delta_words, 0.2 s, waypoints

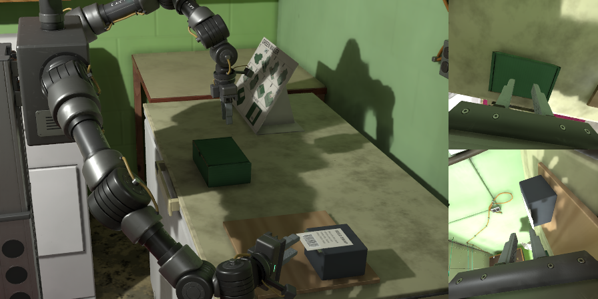R 163 752 1201, 62 8 78, -10 99 -2, 25. L 19 691 1847, 7 100 2, 26 0 -97, 36. Base. Camera 870, 1 40 92, 100 -1 0

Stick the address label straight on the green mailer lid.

R right 11 down 24 away 12 tipaway 1 tipright 4 L right 1 tipaway 0 B500500500
